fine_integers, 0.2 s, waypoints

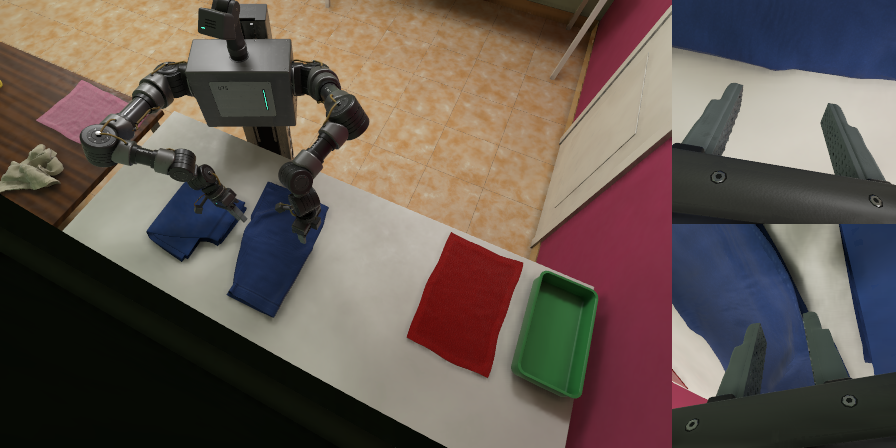R 510 -22 63, 31 49 -82, -49 -65 -58, 32. L 606 233 136, 0 0 -100, -89 46 0, 65. Base. Camera 1158 307 1272, -45 2 -89, 2 100 1
50957,-2246,6302,-24137,7864,-1994,3166,60595,23271,13646,16316,-26813,6,6467,0,0,0

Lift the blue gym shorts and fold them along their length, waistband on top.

51065,-1347,6803,-23798,11316,-1757,3666,60591,23285,13649,16382,-26768,35,6467,-1,0,9
